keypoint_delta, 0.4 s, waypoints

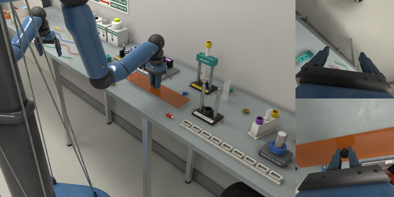R 41 778 1264, 0 100 0, -70 0 71, 25. L -514 703 1456, 5 99 14, -99 4 13, 94. Base. Camera 824, 0 56 83, 100 0 0

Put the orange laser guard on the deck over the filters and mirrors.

R468447632483501517518501482 L500500500
